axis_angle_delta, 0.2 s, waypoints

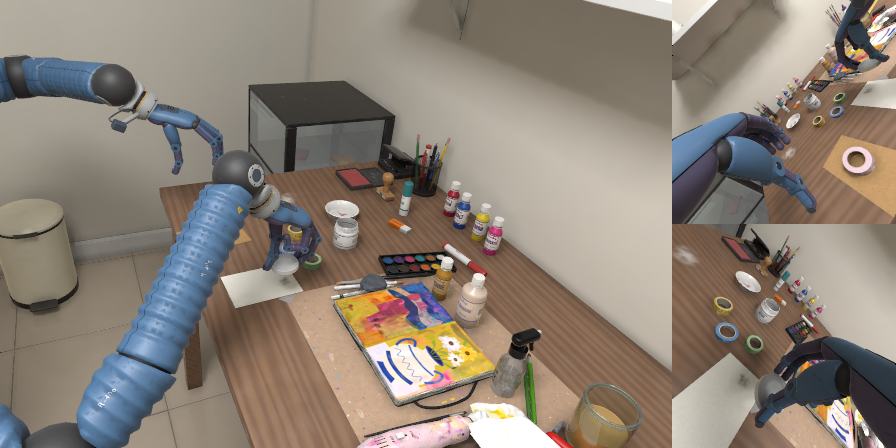R 875 -193 847, 1 0 -100, 100 7 1, 55, tips 15 4 144, 24 73 142, 6 74 142, -9 33 65. L 771 132 916, 28 -8 -96, -92 25 -29, 79, tips 15 5 142, 23 -88 142, 6 -89 142, -10 -90 138. Camera 562 -952 1453, 41 74 -53, 90 -43 10

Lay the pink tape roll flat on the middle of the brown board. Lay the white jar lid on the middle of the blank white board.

right position: -2.5 3.0 -2.5; rotation: 0.04 0.26 0.97 2.1; gripper: 4.0; thumb: 0.0 0.3 0.1; index: 0.0 0.0 0.1; middle: 0.0 -0.2 0.0; ring: 0.0 0.0 0.1
left position: 0.1 0.0 -0.1; rotation: -0.16 -0.99 0.03 0.4; gripper: 7.9; thumb: 0.0 0.0 0.0; index: 0.0 0.0 0.0; middle: 0.0 0.0 0.0; ring: 0.0 0.0 0.0
